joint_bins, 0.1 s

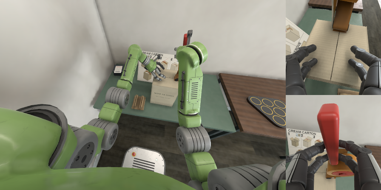R joints -18 -11 93 58 6 -93 120, 655 -109 479, 90 -9 -43, 0 -98 20, 15, tips 19 -15 146, 18 16 145, -18 16 145, -18 -15 146. L joints -2 27 53 29 85 -115 60, 662 -10 288, 13 -74 -66, -99 -17 0, 76, tips 18 46 146, 18 -46 146, -18 -47 146, -18 46 147. Torso joints 668. Base. Head 12 55. Camera 103 15 784, 56 12 -82, 21 -98 0

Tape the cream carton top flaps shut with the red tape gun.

124 130 127 126 125 128 129 0 128 128 128 128 128 128 128 128 128 128 128 128 128 128 128 128 128 128 128 155 128 128 128 128 128 128 128 129 129 128 128 128 128 128 128 128 128 128
